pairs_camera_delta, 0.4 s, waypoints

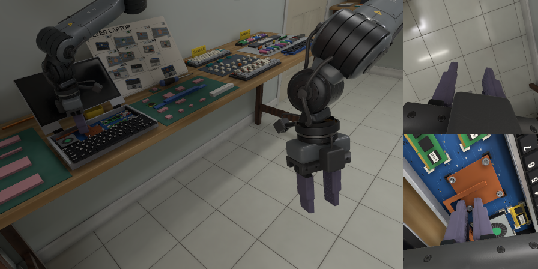R -404 -21 857, 8 83 55, 44 46 -77, 13. L 219 122 468, 16 95 27, -96 21 -18, 41. Base. Camera 446, -8 -83 -55

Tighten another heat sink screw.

R: position x=+0 y=-3 z=-2 rotation rx=-1.6 ry=-16.6 rz=-10.9 | L: position x=+0 y=+0 z=+0 | base forward=+0 left=+0 turn_left=+0.0
